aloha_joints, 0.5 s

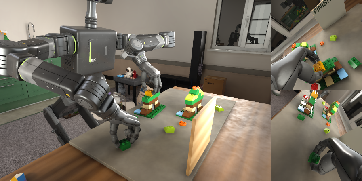R joints 95 57 -100 75 127 -59 -70, 548 -308 774, 0 1 -100, 27 96 0, 34, tips 15 22 124, 24 70 126, 6 72 125, -10 40 66, -21 39 60. L joints 103 15 -96 114 55 -92 104, 462 -19 856, 1 0 -100, -100 -8 -1, 25, tips 15 -26 124, 24 -67 125, 6 -67 125, -10 -42 56, -22 -42 51. Torso joints 188. Base. Camera 880 -691 1117, -57 76 -31, 80 60 1
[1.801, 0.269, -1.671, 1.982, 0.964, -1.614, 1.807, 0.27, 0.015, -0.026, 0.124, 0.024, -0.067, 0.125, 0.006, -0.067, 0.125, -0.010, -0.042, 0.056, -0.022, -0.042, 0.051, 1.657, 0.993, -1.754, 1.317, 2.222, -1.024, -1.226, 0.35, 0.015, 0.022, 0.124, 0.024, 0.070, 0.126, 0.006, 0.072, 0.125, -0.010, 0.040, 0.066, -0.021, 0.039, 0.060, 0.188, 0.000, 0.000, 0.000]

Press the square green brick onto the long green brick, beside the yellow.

[1.782, 0.272, -1.687, 1.981, 0.944, -1.605, 1.813, 0.11, 0.019, -0.058, 0.112, 0.021, -0.051, 0.120, 0.005, -0.052, 0.119, -0.011, -0.043, 0.056, -0.022, -0.042, 0.051, 1.656, 0.991, -1.753, 1.314, 2.222, -1.025, -1.227, 0.15, 0.015, 0.030, 0.123, 0.024, 0.062, 0.125, 0.006, 0.064, 0.125, -0.010, 0.040, 0.066, -0.021, 0.039, 0.059, 0.187, 0.000, 0.000, 0.000]
